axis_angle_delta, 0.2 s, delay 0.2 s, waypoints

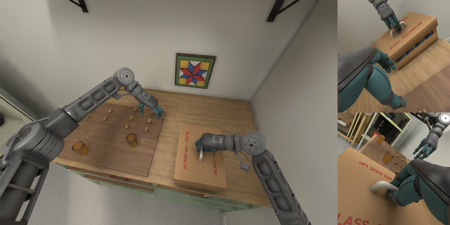R 515 -65 1007, 8 25 -96, 10 96 26, 0, tips 17 46 122, 24 52 125, 7 48 123, -10 38 58. L 614 212 1062, 0 1 -100, 4 100 1, 70, tips 15 -4 124, 24 -89 126, 6 -89 125, -10 -40 66. Base. Camera 235 19 1572, 62 16 -76, 24 -97 0

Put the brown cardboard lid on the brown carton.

right position: 0.0 0.0 -2.1; rotation: 0.69 0.22 -0.69 0.7; thumb: 0.1 1.9 -0.9; index: -0.3 -1.2 -0.5; middle: -0.2 -0.7 -0.4; ring: 0.0 -0.1 0.0
left position: 0.1 0.0 0.1; gripper: 7.0; thumb: 0.0 0.0 0.0; index: 0.0 0.0 0.0; middle: 0.0 -0.1 0.0; ring: 0.0 0.0 -0.1
base: 0.0 0.0 0.0
